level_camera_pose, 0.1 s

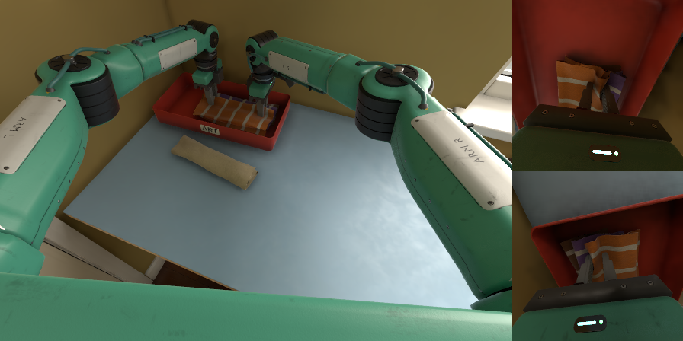R 20 543 633, 0 100 2, -34 2 -94, 19. L -148 542 691, 0 100 1, 34 -1 94, 19. Base. Head 4 54. Camera 575, 0 81 58, 100 0 0
R505636408500600502466502406019 L463636423500600501534499594019 B500500500 E500500

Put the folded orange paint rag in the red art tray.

R505635410501600504466504406021 L464635424501600503534497594042
